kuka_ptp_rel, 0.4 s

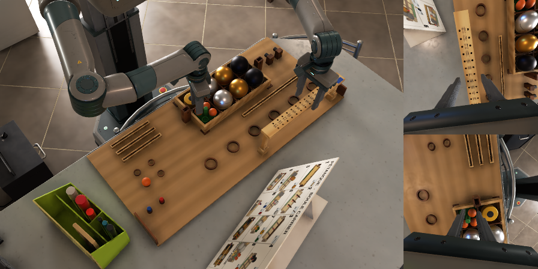R joints 83 24 -94 109 -98 86 15, 541 -55 995, 0 0 -100, -94 34 0, 34. L joints 86 19 -82 49 83 -93 -61, 799 213 1063, 0 0 -100, -100 1 0, 62. Torso joints 821. Base. Camera 1197 -598 2181, -40 34 -85, 65 76 0

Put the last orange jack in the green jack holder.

R: PTP_REL {A1 1.09, A2 9.76, A3 -0.58, A4 -0.13, A5 0.92, A6 -1.38, A7 -19.07}
L: PTP_REL {A1 0.03, A2 0.02, A3 0.02, A4 -0.06, A5 0.03, A6 -0.03, A7 -0.08}
